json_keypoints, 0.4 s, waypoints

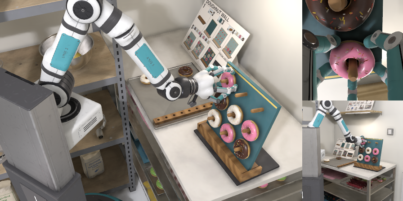R 474 -469 294, 83 -51 -23, 41 28 87, 72, tips 0 -43 147, 39 -13 146, 26 35 146, -26 36 146, -42 -13 146. Base. Camera -563 -835 1146, 62 43 -66, 54 -84 -3
{"arm": {"points": [373.8, -408.5, 321.1, 454.7, -482.1, 253.8, 492.3, -456.4, 333.4], "thumb": [0.0, -43.3, 146.5], "index": [39.1, -12.9, 146.2], "middle": [25.9, 35.3, 146.4], "ring": [-26.5, 35.7, 146.3], "little": [-41.8, -13.1, 146.3]}, "base": [0.0, 0.0, 0.000]}

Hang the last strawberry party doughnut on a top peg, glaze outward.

{"arm": {"points": [370.5, -406.9, 321.0, 450.7, -481.1, 252.1, 489.8, -454.3, 335.1], "thumb": [0.0, -45.3, 146.7], "index": [41.3, -12.9, 146.2], "middle": [27.1, 36.6, 146.6], "ring": [-27.7, 37.0, 146.5], "little": [-43.6, -14.3, 146.5]}, "base": [0.0, -0.1, 0.000]}
